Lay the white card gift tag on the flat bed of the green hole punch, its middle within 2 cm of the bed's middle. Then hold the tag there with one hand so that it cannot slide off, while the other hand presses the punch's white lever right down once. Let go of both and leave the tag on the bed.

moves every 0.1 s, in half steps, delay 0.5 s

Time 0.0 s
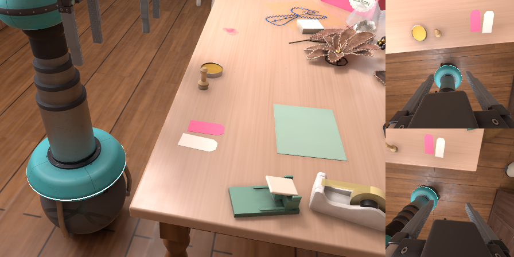C540 R453586405500600501481501402080e393543381 L477599468500600499481499402080e482546536

hold
R500506500 L500506500
R500518500e500518500 L500518500e500518500
R500536500e500536500 L500536500e500536500
R500548500e500546500 L500548500e500546500
R500552500e498548499 L500552500e500548500
R500548500e498546499 L500548500e500546500
R500544500e500544500 L500544500e500544500
R500534500e502538501 L500534500e500538500
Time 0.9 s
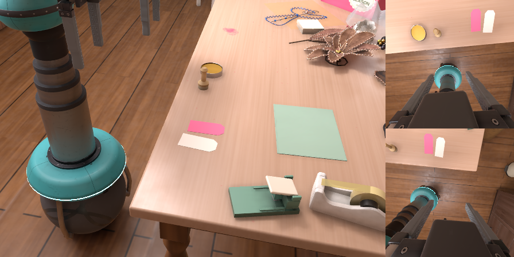C540 R453590405500600501481501402080e392547381 L477603468500600499481499402080e482550536

R500518500e502524501 L500518500e498524499
hold
hold
hold
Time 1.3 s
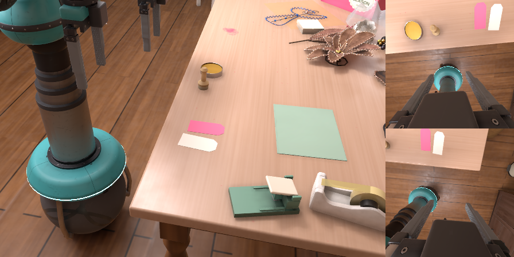C540 R453601405500600501481501402080e392557381 L477614468500600499481499402080e482560536

hold
R514508493500498497500
R530514484499496492500e507510498
R552522471499494486500e511518496
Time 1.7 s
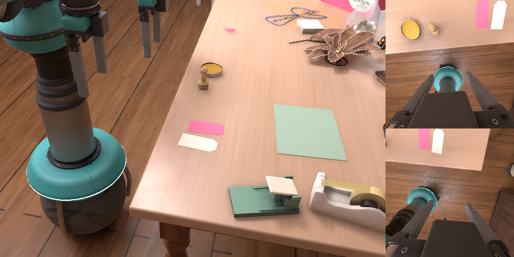C540 R453603405500600501481500402080e393560381 L477616468500600499481499402080e482563536

R568530461499492480500
R581534456499492477500
R586536453498490475500
R590538452498490475500
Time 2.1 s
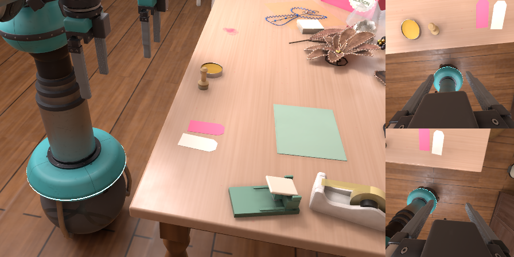C540 R456604403502600500482501402080e393561381 L477616468500600499481499402080e482563536

R590538452500490473500
R590536452498490472500
R590536452497490473500
R589534453498490475500
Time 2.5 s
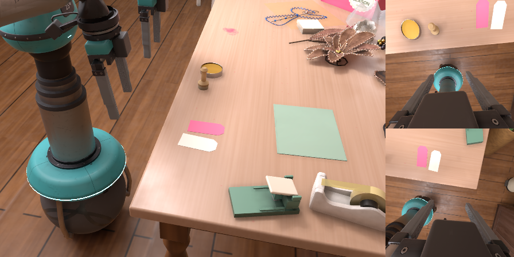C540 R472611394517598500488502401080e397563381 L477616468500600499481499402080e482563536

R591534454500490473500
R589536453498490472500
R589536456497490473500
R589538459497490473500
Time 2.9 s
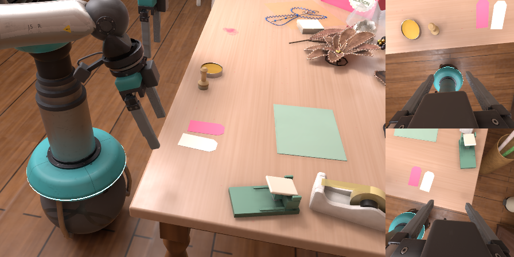C540 R491620384535594501496503400080e403564381 L477616468500600499481499402080e482563536

R586540466498490475500
R578544475500494482500
R567544487
R551538497
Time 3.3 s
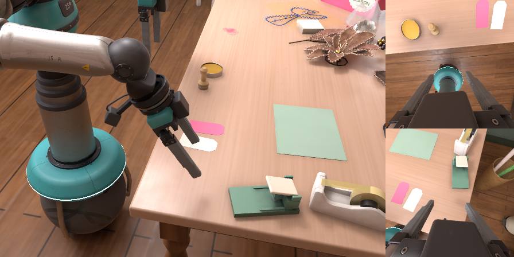C540 R509628374551586504504502400080e413567383 L477616468500600499481499402080e482563536

R533528502
R517514502
R510506501
hold
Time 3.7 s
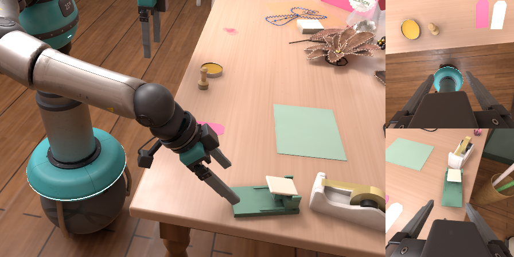C540 R525637368561579506509500400080e428575388 L477616468500600499481499402080e482563536

hold
hold
R500506497
R500512494
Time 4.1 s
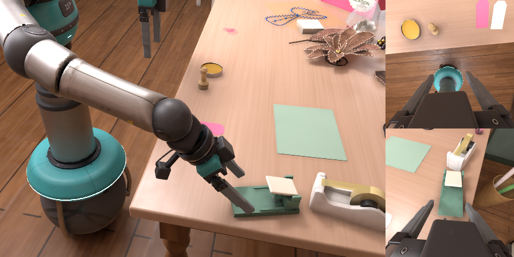C540 R530641368561579505509500400080e433579392 L477616468500600499481499402080e482563536

R500518494
R500518497
R501516498
R501514498
hold
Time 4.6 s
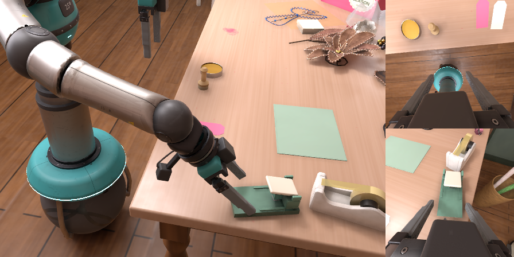C540 R530642367561579505509500400080e434580392 L477616468500600499481499402080e482563536

hold
hold
R499500502500500500483
hold
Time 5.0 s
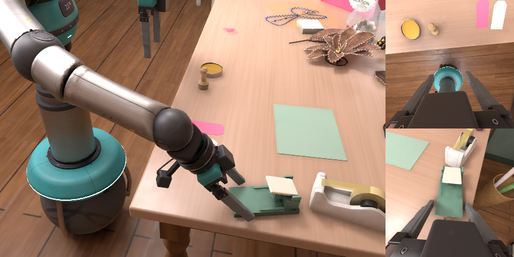C540 R530645367561579505509500400080e435582393 L477616468500600499481499402080e482563536

hold
hold
hold
hold
R495500503500502500494e492486493
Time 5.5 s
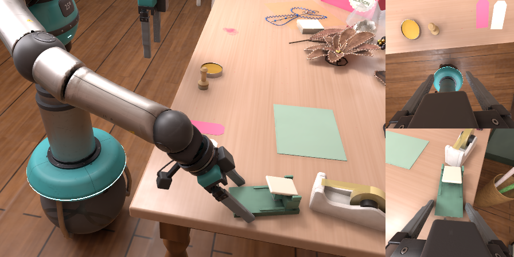C540 R530646367561579505509500400074e435582393 L477616468500600499481499402080e482563536

R486500509500504500500
R470500519500508500500
R455500530499512502500
R443500538499516502500
R438502544499516502500e436466473
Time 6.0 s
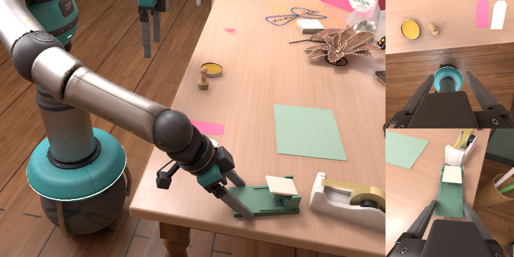C540 R530646367561579505509500400068e434581393 L477616468500600499481499402080e482563536

R437502548502516501500e436486476
R435502550502516501500e435510477
R435502547500518503500e439518481
R436502545499518502500e447510488
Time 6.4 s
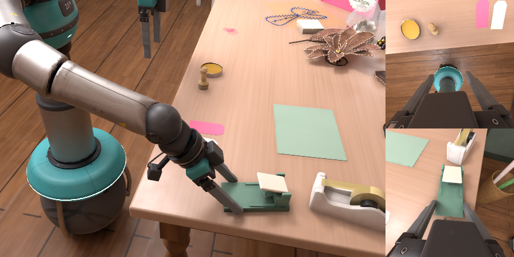C540 R523646372562579500501499400068e423573386 L477616468500600499481499402080e482563536

R441502544500518500500
R443502541500516500500
R453502533499512502500
R468502525499508502500
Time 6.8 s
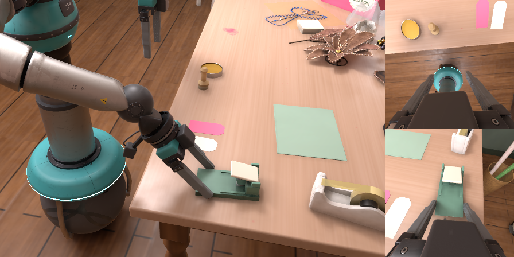C540 R509646382561579493488500401068e409573381 L477616468500600499481499402080e482563536

R481502515
R492502506502502501500
hold
hold
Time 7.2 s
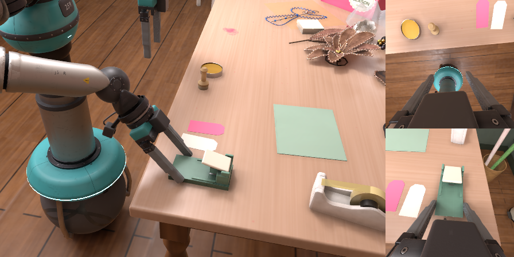C540 R496646391560578485476500403068e401575380 L477616468500600499481499402080e482563536

R501502498499500502511
hold
hold
R500498500
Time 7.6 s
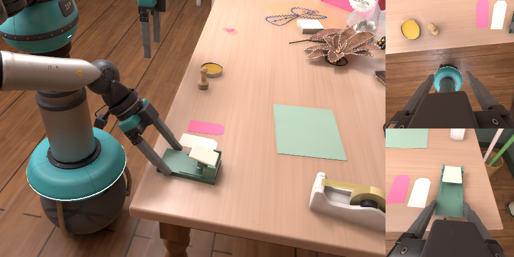C540 R493646394560579483473501404068e399575380 L477616468500600499481499402080e482563536

R500490500
R500478500
R508470512502500504500
R519472533504500511500
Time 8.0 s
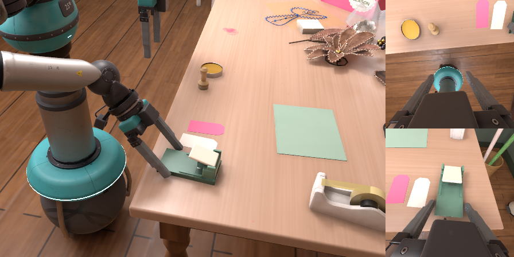C540 R493646394559579483473500404079e399575380 L477616468500600499481499402080e482563536

R533480553504500517460
R544492568507500522460
R551504566507502525460
R554514550506502524465e602476541
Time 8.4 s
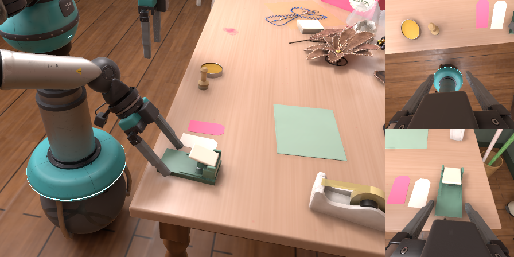C540 R493644394559579483473500404079e399575380 L477616468500600499481499402080e482563536

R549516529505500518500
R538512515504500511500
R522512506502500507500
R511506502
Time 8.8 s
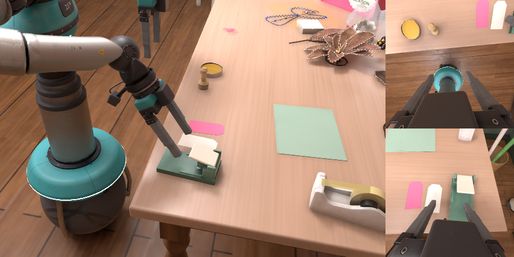C540 R501640406548587486472500404061e418569384 L477616468500600499481500402080e482563536

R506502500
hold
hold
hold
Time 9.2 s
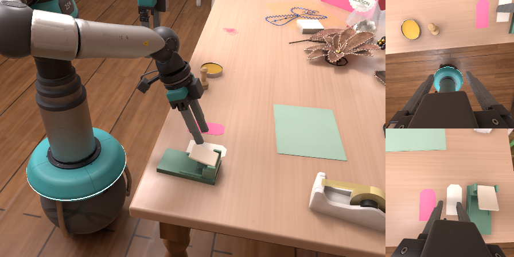C540 R510643411536592489471500404030e431568391 L477616468500600499481500402080e482563536

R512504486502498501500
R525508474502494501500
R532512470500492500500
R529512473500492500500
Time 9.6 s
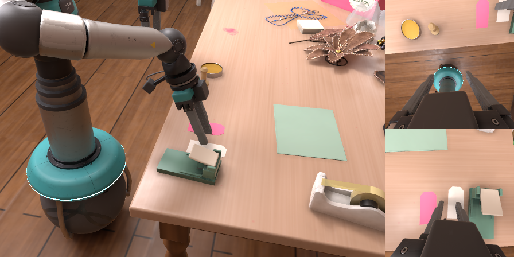C540 R512643411536593489472500404030e432568391 L477616468500600499481499402080e482563536

R519514482
R505516494
R483510507
R464506514498498499500
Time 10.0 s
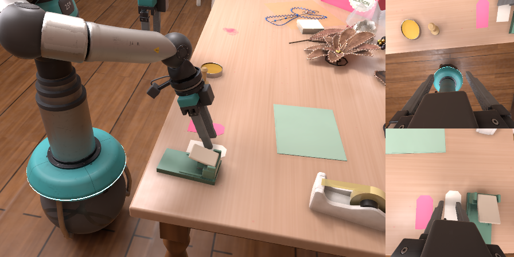C540 R515644408536593490474500403030e433569392 L477616468500600499481499402080e482563536

R444506518500496500500e462490477
R433506521
R429506523499496502500
R429506526499496502500
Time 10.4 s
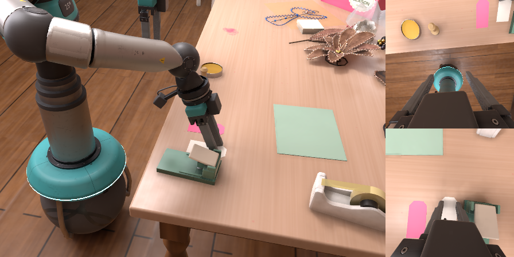C540 R517647405536593491477500403030e434571392 L477616468500600499481499402080e482563536

R429506526500496503500
R429506526500496503500
R439508521
R454506516500498503500
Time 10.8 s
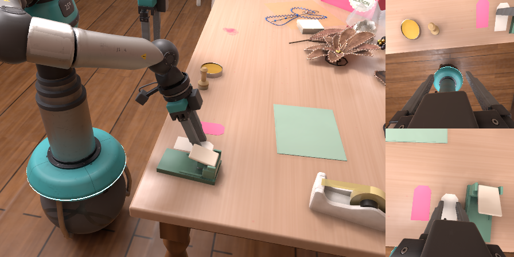C540 R505647410537592492480500402030e425570387 L477616468500600499481499402080e482563536

R474506509500498503500
hold
R494506500
hold
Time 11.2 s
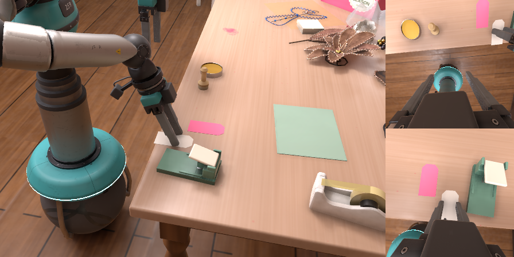C540 R492647415538592493482500402030e416571383 L477616468500600499481499402080e482563536

hold
hold
R497498500
R496490499500500503525
R492490501500498500500
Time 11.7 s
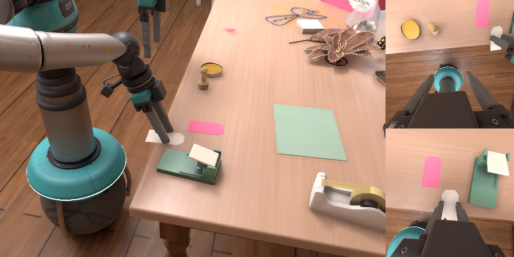C540 R488647416538592494483500401030e414571383 L477616468500600499481499402080e482563536

R482494503
R470498503500498500500e480498496
R465500504500498500500
R470500503500498500500
R477504501500498500500
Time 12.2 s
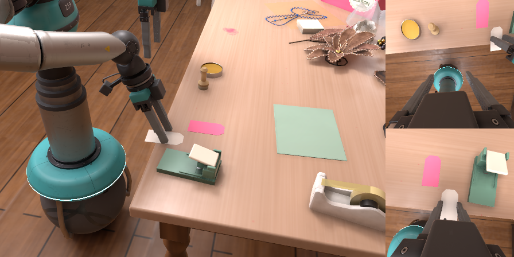C540 R487646416537593494484500401044e413571383 L477616468500600499481499402080e482563536

R489508501
R494512500
R500512500
R502508501
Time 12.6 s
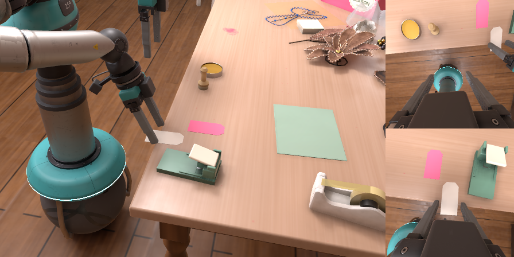C540 R481645417537593495485500401055e407571381 L477616468500600499481499402080e482563536

hold
R500500500
R500500500500500500486
hold
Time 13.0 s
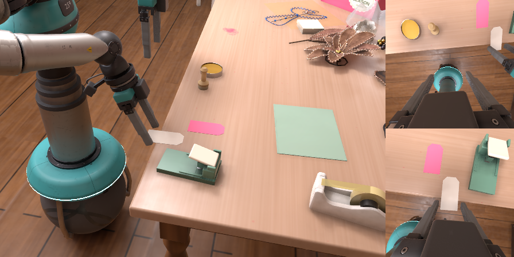C540 R479647417537593495486500401055e406572381 L477616468500600499481499402080e482563536

hold
hold
hold
R500500500500500500495
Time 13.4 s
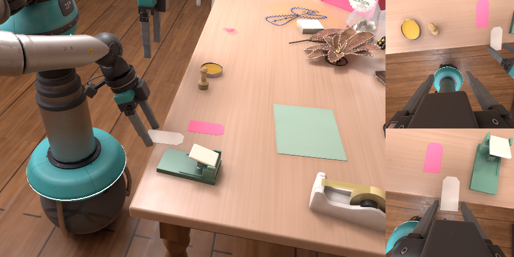C540 R479648418537593495486500401054e406572381 L477616468500600499481499402080e482563536

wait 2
R503484497 L505502491498504496460
R505468491 L510504482494510492460
R499464470502506504500 L517508472491516486460
R491470447501512508500 L523510462486520482460
R485480426502516510500 L525512453484524478460
R483492422502516510500 L527512451483524477460
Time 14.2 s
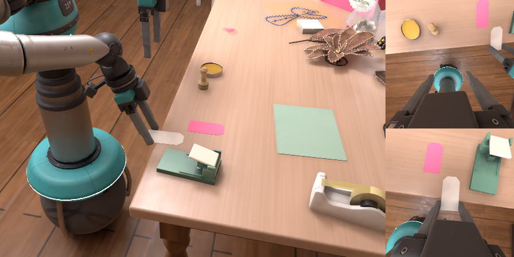C540 R479648418537593495486500401044e407572381 L477616468500600499481499402080e482563536

R495504439502512507500 L527512451483524477461
R508510464500508503500 L528512453483526477500
R512510484 L528510453483526477500
R507504495 L527510451483524477500
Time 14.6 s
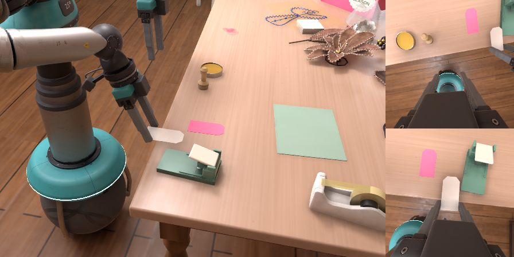C540 R479640409534594493480500402044e400572380 L481618461511599490468494405043e482564534

L525510450483524477500
R502500501 L525510450483526477500
L525510450483526477500
L525510450483524477500
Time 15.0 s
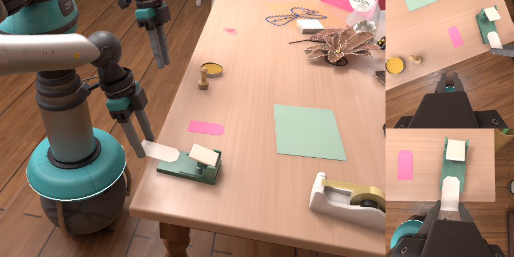C540 R478641399529595492473501404044e398572380 L486620452523595477452491413012e482566533

L525508450483524477500
L524508452483526477500
L524508454484524478500e500516497
Re502496501 L520508459486522480500e500516497
